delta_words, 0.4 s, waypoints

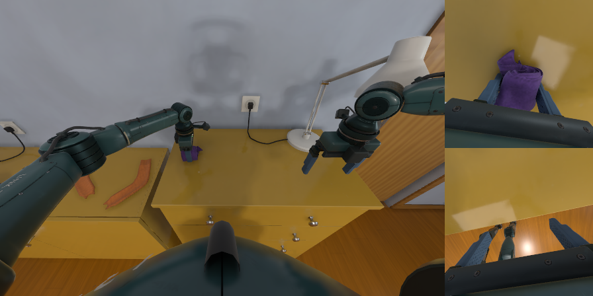R 301 336 271, 1 100 1, 100 -1 0, 110. L -145 476 470, 0 100 0, 8 0 -100, 58. Base. Head 0 43. Camera 878, 0 68 73, 100 0 0

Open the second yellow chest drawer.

R right 0 L right 0 close 6 B500500500 E500500
